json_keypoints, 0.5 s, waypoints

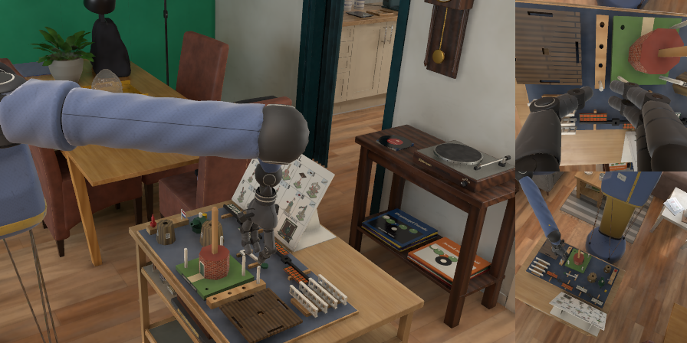R 713 -290 154, -5 7 -100, 9 99 6, 27, tips 0 -25 176, 15 24 178, -15 24 178. Base. Camera -173 -1420 1126, 55 71 -44, 80 -60 4
{"arm": {"points": [719.2, -297.8, 273.8, 711.2, -313.3, 152.7, 715.6, -266.3, 155.6], "thumb": [0.0, -25.4, 176.2], "index": [15.2, 24.4, 178.1], "middle": [-15.2, 24.3, 178.0]}, "base": [0.0, 0.0, 0.000]}

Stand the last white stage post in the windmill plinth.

{"arm": {"points": [734.6, -297.7, 248.3, 728.7, -313.9, 127.3, 732.1, -266.9, 130.0], "thumb": [0.0, -25.1, 176.1], "index": [15.2, 24.8, 178.1], "middle": [-15.2, 24.1, 178.2]}, "base": [0.0, 0.0, 0.001]}
